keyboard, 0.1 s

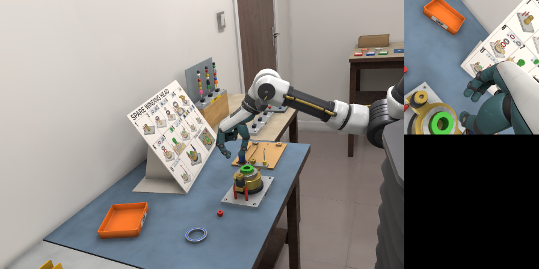R 39 440 933, -1 100 0, -99 -1 14, 22, tips 15 28 124, 23 65 125, 6 65 125, -10 40 66, -22 39 59. Base. Camera 567, -5 37 93, 99 13 0

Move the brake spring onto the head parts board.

> d7 r4 w15 e5 x1
